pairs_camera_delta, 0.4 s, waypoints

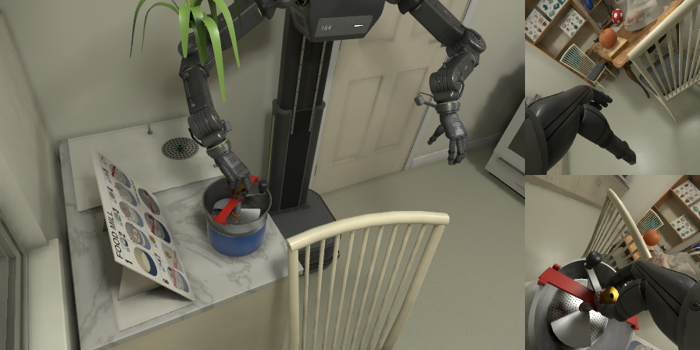R -69 36 1021, -7 75 66, 81 42 -39, 26, tips 13 19 104, 21 57 106, 6 59 106, -8 36 47, -18 35 43. L 531 -70 1108, -6 75 66, -33 -64 70, 81, tips 13 10 103, 18 -89 104, 3 -89 105, -11 -90 102, -24 -88 86. Base. Camera 898, 6 -75 -65

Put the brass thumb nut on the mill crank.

R: position x=+0 y=+0 z=+1 rotation rx=-3.5 ry=+37.7 rz=+32.4 grip=-17 thumb thumb_x=+0 thumb_y=+13 thumb_z=-2 index index_x=-2 index_y=-8 index_z=-3 middle middle_x=-1 middle_y=-9 middle_z=-3 ring ring_x=+0 ring_y=-2 ring_z=+4 little little_x=+1 little_y=-1 little_z=+3 | L: position x=-1 y=+0 z=+0 rotation rx=+0.0 ry=+0.1 rz=-0.1 | base forward=+0 left=+0 turn_left=+0.0
